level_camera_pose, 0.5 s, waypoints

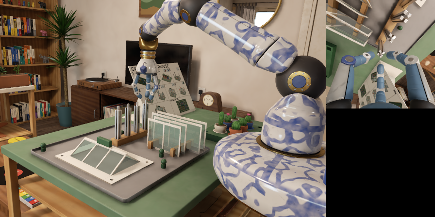R -56 235 1110, 0 100 0, -81 0 59, 33, tips 0 -25 147, 21 12 146, -21 12 147. Base. Camera 410, 1 25 97, 100 -6 0
R486559528500600500419500559033t500500500i500500500m500500500 B500500500

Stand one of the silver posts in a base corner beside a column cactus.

R486581528499600500420499560033t500501499m500500499
